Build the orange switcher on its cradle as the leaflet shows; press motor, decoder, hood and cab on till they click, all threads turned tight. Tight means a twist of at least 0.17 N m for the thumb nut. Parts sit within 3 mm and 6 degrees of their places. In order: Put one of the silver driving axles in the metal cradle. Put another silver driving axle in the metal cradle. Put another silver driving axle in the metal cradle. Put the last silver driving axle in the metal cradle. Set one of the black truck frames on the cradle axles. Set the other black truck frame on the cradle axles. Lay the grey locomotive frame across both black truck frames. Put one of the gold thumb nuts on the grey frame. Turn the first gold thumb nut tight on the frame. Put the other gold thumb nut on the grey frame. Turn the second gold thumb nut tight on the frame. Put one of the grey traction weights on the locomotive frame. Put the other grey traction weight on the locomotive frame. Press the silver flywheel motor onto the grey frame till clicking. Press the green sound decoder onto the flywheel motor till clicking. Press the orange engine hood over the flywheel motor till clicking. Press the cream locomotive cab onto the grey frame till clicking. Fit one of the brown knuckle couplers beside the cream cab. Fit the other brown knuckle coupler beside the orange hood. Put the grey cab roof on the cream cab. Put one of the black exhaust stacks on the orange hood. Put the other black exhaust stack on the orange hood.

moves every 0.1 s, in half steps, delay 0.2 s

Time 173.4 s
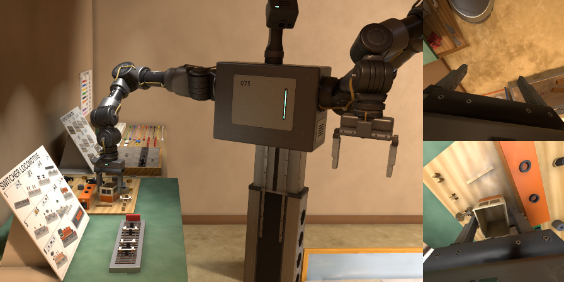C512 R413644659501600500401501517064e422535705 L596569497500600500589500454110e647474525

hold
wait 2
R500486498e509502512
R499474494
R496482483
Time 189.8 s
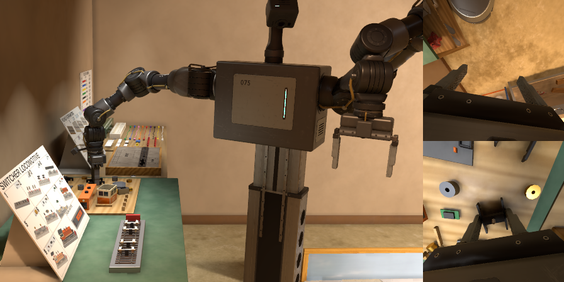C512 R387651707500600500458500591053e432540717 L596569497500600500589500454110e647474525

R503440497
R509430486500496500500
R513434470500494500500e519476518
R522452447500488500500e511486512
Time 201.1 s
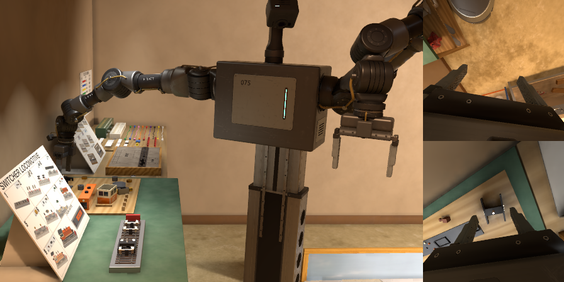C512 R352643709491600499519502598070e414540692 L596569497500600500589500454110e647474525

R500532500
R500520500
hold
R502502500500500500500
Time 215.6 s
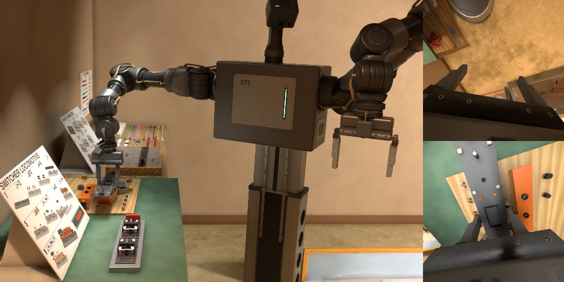C512 R416633646500600500400500494056e418536699 L596569497500600500589500454110e647474525

R550498391500496500500
R543498387
R536500386e475506362
R532500385500498498500e486502366
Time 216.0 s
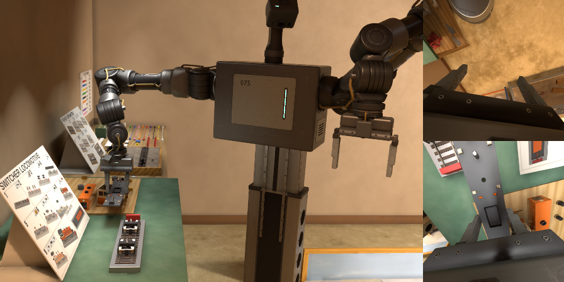C512 R429633623500600500400500493056e407539669 L596569497500600500589500454110e647474525

R526498385e496504373
R521498384498498500500e505502377
R519498382
R515498383
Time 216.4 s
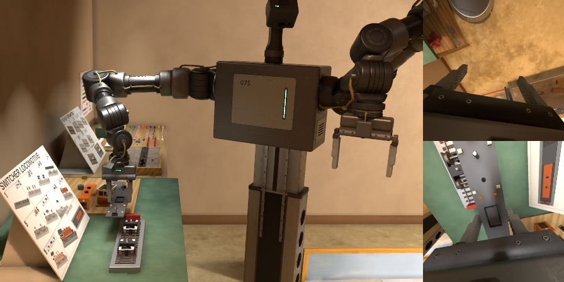C512 R434633602501600501400501492056e405540649 L596569497500600500589500454110e647474525

R513500386500498500500
R510502397
R509504409
R506506431
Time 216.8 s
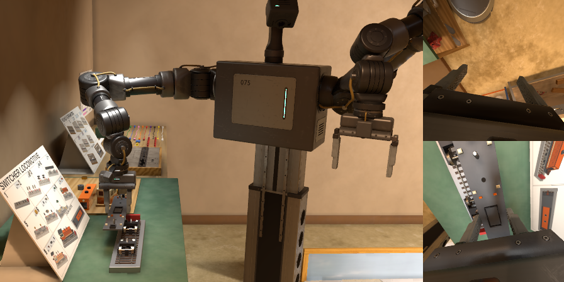C512 R437634579500600501400500491056e408541626 L596569497500600500589500454110e647474525

R503508452
R502508475
R501506487498500500500
R501504496
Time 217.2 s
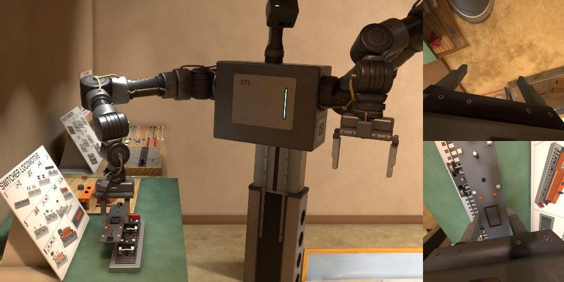C512 R438635563500600501400500491056e413543611 L596569497500600500589500454110e647474525

hold
R500500500
hold
hold
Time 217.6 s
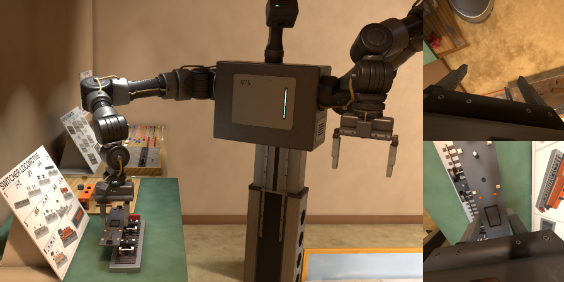C512 R439637562500600500400500491056e414543611 L596569497500600500589500454110e647474525

R517498502
R534500504
R548502505
R550504504
R536510504
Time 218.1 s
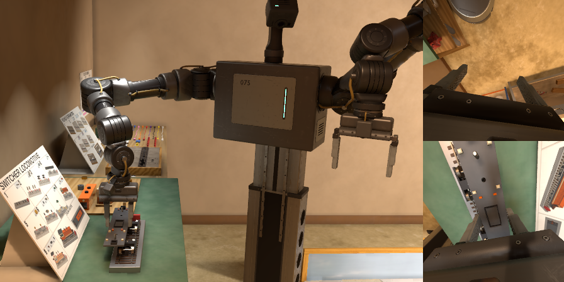C512 R443637562500600500400500491056e414544610 L596569497500600500589500454110e647474525

R517516504
R505518503
R502518501
R500520502
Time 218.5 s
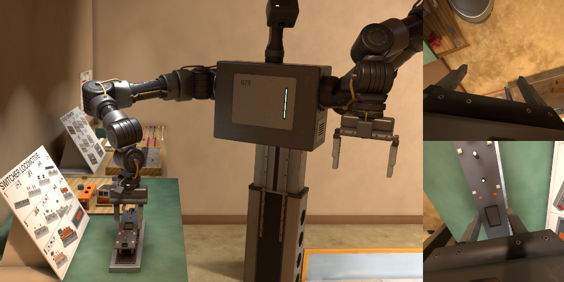C512 R449639563500600500400500491056e416546607 L597569497500600500589500454110e647474525

R500510498e500500500
hold
R500502500
hold
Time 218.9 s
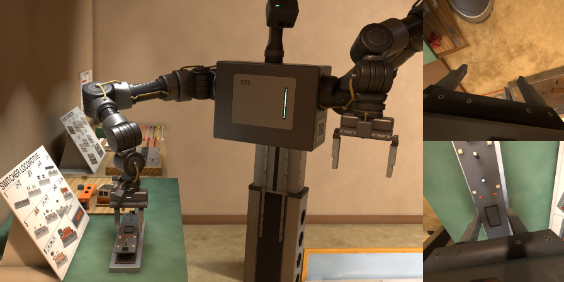C512 R449641563500600499400500490056e416547607 L596569497500600500589500454110e647474525

hold
R500502500502500500510
hold
hold
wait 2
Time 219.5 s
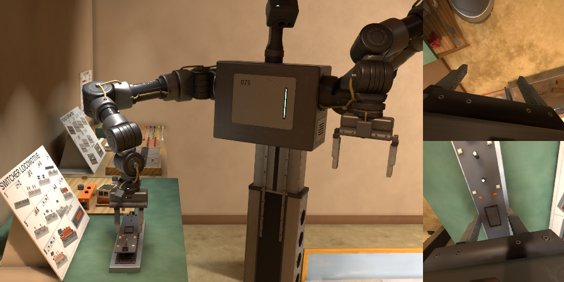C512 R449642563500600499400500491056e416547607 L596569497500600500589500454110e647474525

hold
hold
hold
R499490502
R499478504500500500475
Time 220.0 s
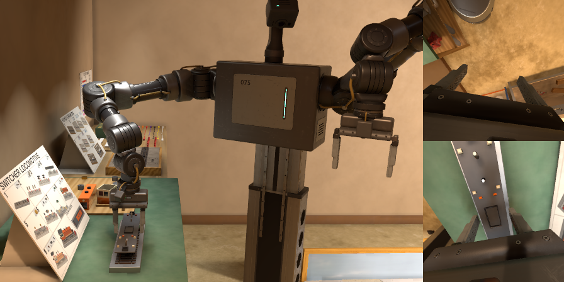C512 R449642563500600500400500491066e416547607 L596569497500600500589500454110e647474525

R497466513
R493458529e485462522
R485462555e477456541
R480472577e470466563
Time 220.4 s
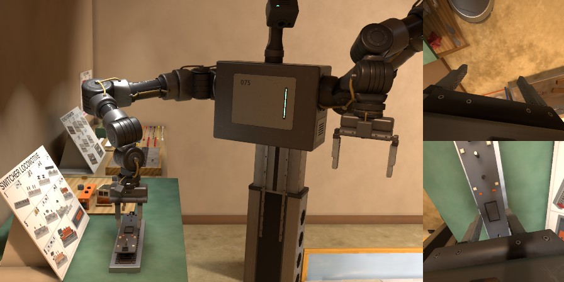C512 R449637565500600500400500491043e415545608 L596569497500600500589500454110e647474525

R475488599e465484587
R471496610
R471502616
R472502616
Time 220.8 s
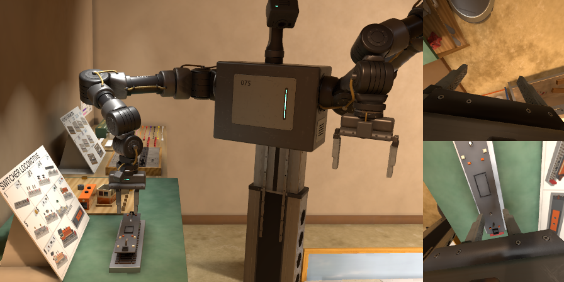C512 R444632581500600500400500491041e410538620 L596569497500600500589500454110e647474525

R474502615
R475502617
R476502615
R477502617
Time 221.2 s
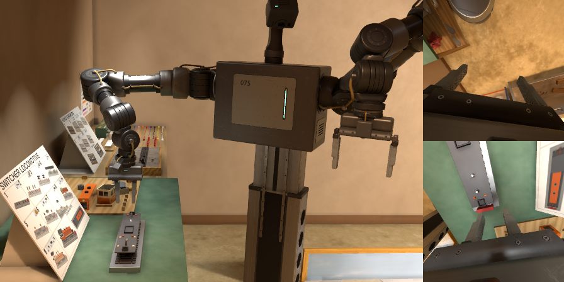C512 R439633604500600500400500490041e405539644 L596569497500600500589500454110e647474525

R477502617
R477504617
R477502617
R479502616
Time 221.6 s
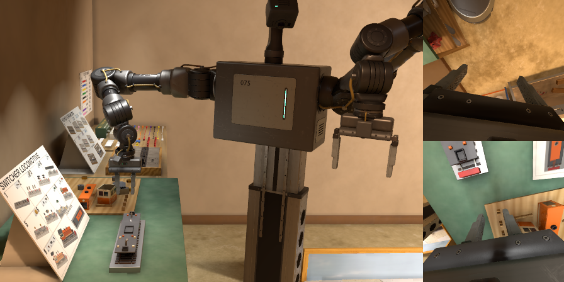C512 R434633628500600500400500490041e407539673 L596569497500600500589500454110e647474525

R481502616
R481502618
R483502617e590486618 Le500498500
R483502617e596490608
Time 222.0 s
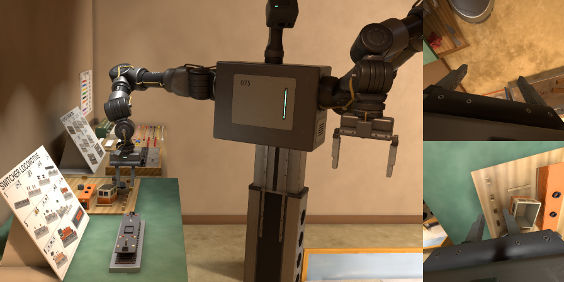C512 R430634651500600500400500490041e419536701 L596569497500600500589500454110e647474525

R485502615e594488592
R483502617e593484578
R485502617e593482568
R485502617e583484554
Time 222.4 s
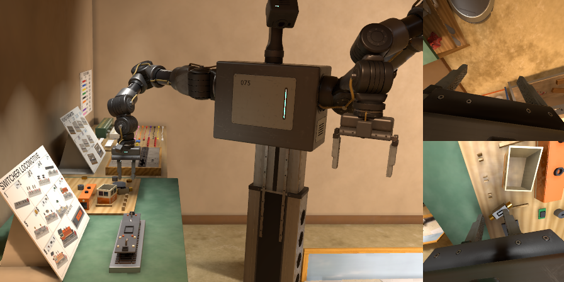C512 R426634675500600500400500490041e438533723 L596569497500600500589500454110e647474525

R487502616e574486542
R488502614e563486532
R490508601e551492525
R490512587e537496518
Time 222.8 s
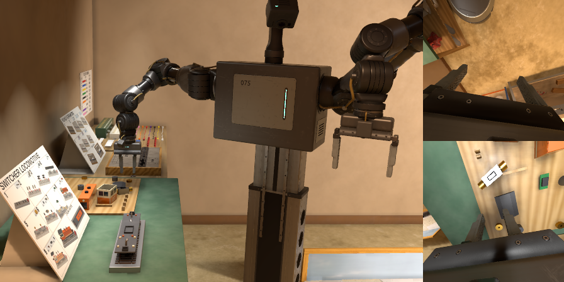C512 R424635699501600500400501491041e455530734 L596569497500600500589500454110e647474525

R492520562e521510509
R497524538e509514504
R498522519
R500514508
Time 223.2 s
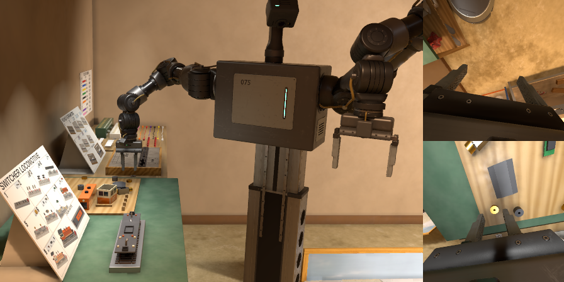C512 R422638715500600500400500490041e463529738 L596569497500600500589500454110e647473525

R499508502
R500506500
hold
hold
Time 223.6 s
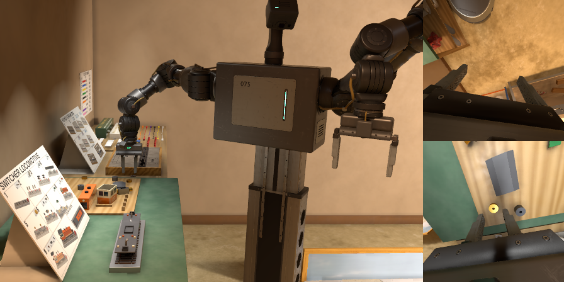C512 R422640716500600500400500490041e463531738 L596569497500600500589500454110e647474525

hold
R500514498
R499530496
R499540496
R500540500
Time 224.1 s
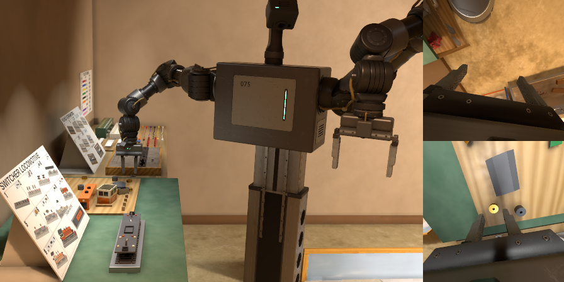C512 R422642716500600500400500491041e463532738 L596569497500600500589500454110e647474525

R500530500
R500518502
R502506500
hold
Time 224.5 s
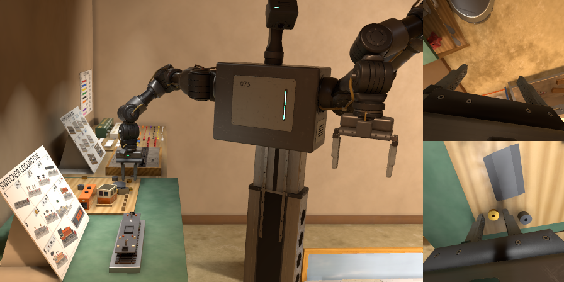C512 R422649716500600500400500490041e461537737 L596569497500600500589500454110e647474525

hold
R500500500500500500472
hold
hold
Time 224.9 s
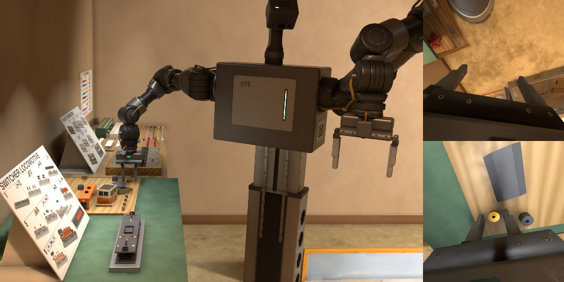C512 R422650716500600500400500490041e461538737 L596569497500600500589500454110e647474525

hold
hold
hold
hold
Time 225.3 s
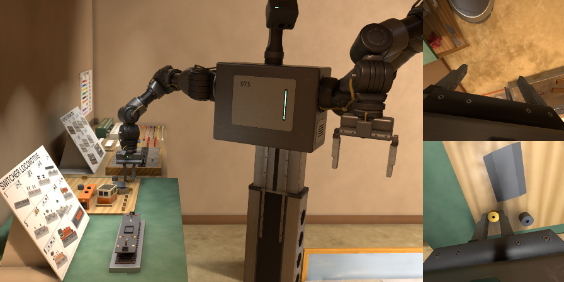C512 R422650716500600500400500490023e461538737 L596569497500600500589500454110e647474525

hold
R500490500
R500480498500498500500e505490503
R503468487500496500500e505486503
R506462472500492500500
R510462448500484500500
R512470423500476500500
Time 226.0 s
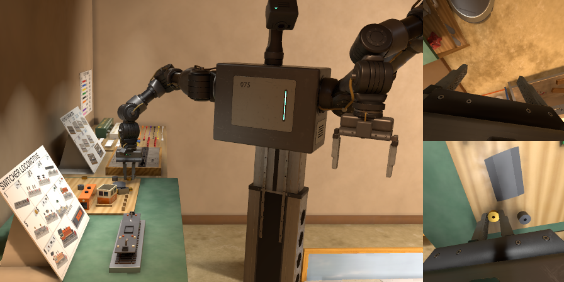C512 R422647715500600500401500489023e462536738 L596569497500600500589500454110e647474526

R514480404500472500500e458496479
R515488391500468500500e443506470
R516492387500466498500e433512461
R518492387500466498500
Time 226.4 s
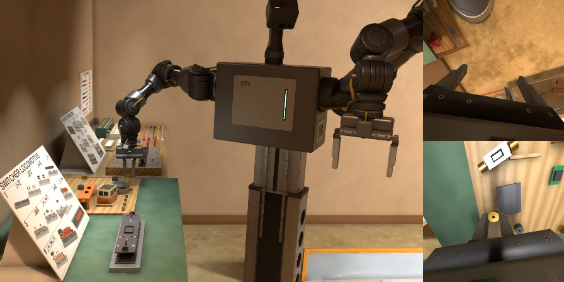C512 R424640701500600500403500475023e457532735 L596569497500600500589500454110e647474525

R518492387500466498500
R518492389500466500500
R518492387500466500500
R518492387500466500500
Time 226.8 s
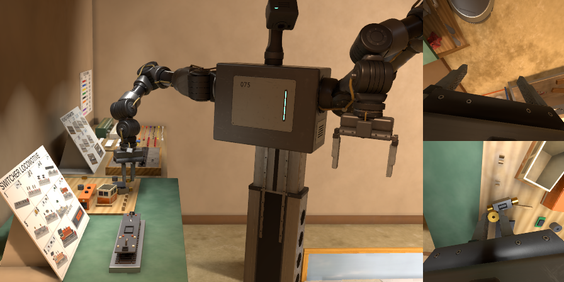C512 R428639678500600501412500453023e441534726 L596569497500600500589500454110e647474526

R518492387498466499500
R518492387500466498500
R518492387500466500500
R518492387500466500500
